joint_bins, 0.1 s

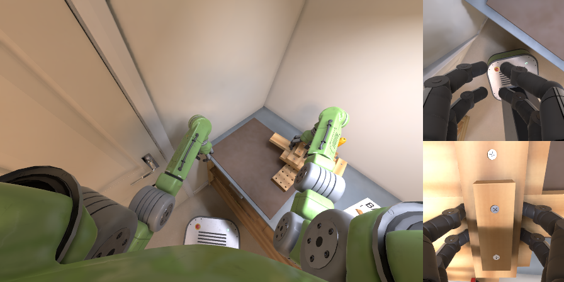R joints 28 10 67 20 41 -120 -40, 530 -437 124, -1 1 -100, 60 80 0, 57, tips 18 -35 146, 18 37 146, -18 37 146, -18 -35 146. L joints -17 -34 97 37 42 -123 135, 445 85 120, 0 1 -100, -25 -97 -1, 14, tips 18 15 147, 18 -15 147, -18 -15 147, -18 15 147. Torso joints 809. Base. Camera 106 4 793, 55 5 -84, 10 -100 0

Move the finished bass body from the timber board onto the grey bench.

137 126 129 130 128 127 120 84 128 128 128 128 128 128 128 128 128 128 128 128 128 128 128 128 128 128 128 29 128 128 128 128 128 128 128 128 128 128 128 128 128 128 128 128
